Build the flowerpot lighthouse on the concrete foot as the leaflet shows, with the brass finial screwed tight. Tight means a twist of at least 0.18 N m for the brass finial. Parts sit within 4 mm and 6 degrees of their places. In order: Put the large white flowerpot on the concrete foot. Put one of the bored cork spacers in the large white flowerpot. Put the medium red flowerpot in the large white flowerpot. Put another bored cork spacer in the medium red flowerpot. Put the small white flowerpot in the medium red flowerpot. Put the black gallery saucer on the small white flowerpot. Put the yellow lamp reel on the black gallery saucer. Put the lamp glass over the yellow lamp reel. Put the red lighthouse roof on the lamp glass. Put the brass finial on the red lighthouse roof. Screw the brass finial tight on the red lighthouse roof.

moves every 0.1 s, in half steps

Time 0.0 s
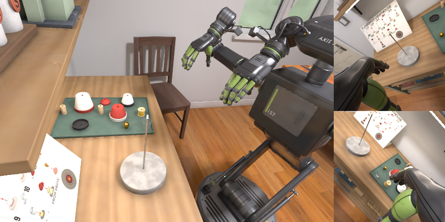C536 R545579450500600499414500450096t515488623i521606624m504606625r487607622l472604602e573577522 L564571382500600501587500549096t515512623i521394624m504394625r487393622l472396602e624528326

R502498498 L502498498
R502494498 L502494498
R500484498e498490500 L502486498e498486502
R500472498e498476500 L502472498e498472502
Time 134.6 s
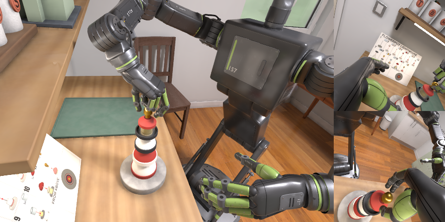C536 R497577359500600500600500491039t515520624i524575625m506572625r490541561l478540555e485522430 L539577311440538570576500565096t515512623i521394624m504394625r487393622l472396602e661553308

R499498504500394500500r500499505l501499503
R499498504500398500500r500500502
R499498504503410499500r500500502l500500501e554508427
R501498503503420499500l500500501e561482438
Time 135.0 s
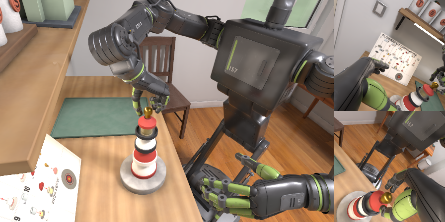C536 R497577359501600500580499560037t515521624i523573626m506572625r490540565l479539558e495526412 L539577311440538570576500565096t515512623i521394624m504394625r487393622l472396602e661553308

R499496502500422500500e569458445
R499496502499412502500e567456457
R499494504500402500500
R499498504503398499500e512490496
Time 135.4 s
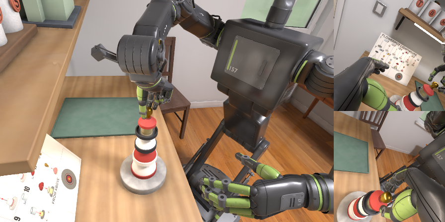C536 R497577358500600500526500597037t515521624i523572626m506572625r490540566l478539559e507517405 L539577311440537570576500565096t515512623i521394624m504394625r487393622l472396602e661553308

R499500502503396499500e485502512
R499500502500396500500e469508523
R500498500500396500500
R500496500500398500500
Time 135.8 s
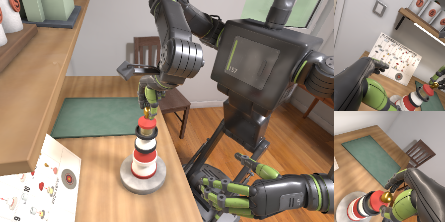C536 R497578358501600500459500591037t515521624i523572626m506572625r490540566l478539559e502516410 L539577311440538570576500565096t515512623i521394624m504394625r487393622l472396602e661553308

R502494501500396500500
R504498501500396500500
R503498503502396501500
R501498503502396501500
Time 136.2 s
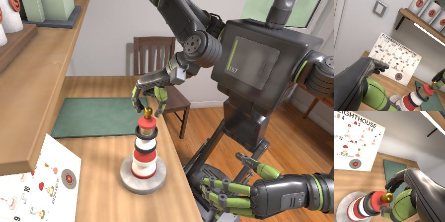C536 R497577358500600500403499525037t515521624i523572626m506572625r490540566l478539559e497509421 L539577311440537570576500565096t515512623i521394624m504394625r487393622l472396602e661553308

R501498503501398498500
R503500505501398498500
R503500505500398500500
R501500504501398498500
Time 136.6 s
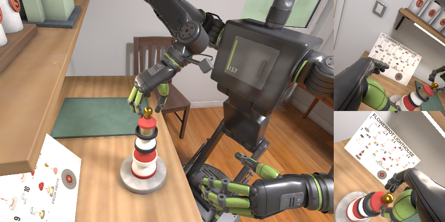C536 R498578358499600500414500450037t515521624i523572626m506572625r490540566l478539559e487510438 L539577311440538570576500565096t515512623i521394624m504394625r487393622l472396602e661553308

R501500504501398498500
R501500504501404498500
R498500506501412498500
R497500503501428498500
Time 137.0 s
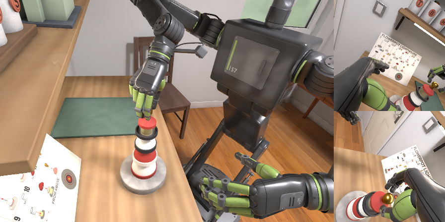C536 R498577358499600501469500405037t515521624i523572626m506572625r490540566l478539559e480518453 L539577311440538570576500565096t515512623i521394624m504394625r487393622l472396602e661553308

R499500504498444499500
R499498502498466499500
hold
R501498503501498498500
